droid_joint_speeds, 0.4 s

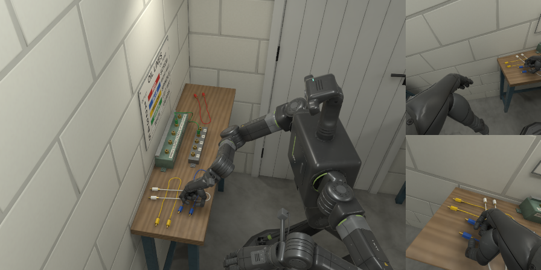R joints 55 15 -62 107 20 -95 96, 490 30 26, 11 38 -92, 93 -36 -4, 12, tips 17 28 106, 17 66 108, 7 43 74, -10 40 66, -21 39 60. L joints 99 99 -65 115 107 -77 26, 347 402 257, 0 -34 -94, -100 0 0, 96, tips 15 12 123, 21 -106 124, 4 -106 125, -13 -107 122, -28 -104 102. Torso joints 283. Base. Camera 522 955 1296, -6 -73 -69, -100 8 0

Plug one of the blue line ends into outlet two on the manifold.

[-0.10, -0.06, -0.09, -0.14, -0.16, 0.10, 0.07, 0.88, 0.000, 0.000, 0.000, 0.000, 0.000, 0.000, 0.000, 0.000, 0.000, 0.000, 0.000, 0.000, 0.000, 0.000, 0.000, 0.00, 0.00, 0.00, 0.00, 0.00, 0.00, 0.01, 0.00, 0.000, 0.000, 0.000, 0.000, 0.000, 0.000, 0.000, 0.000, 0.000, 0.000, 0.000, 0.000, 0.000, 0.000, 0.000, 0.000, 0.000, 0.000, 0.000]
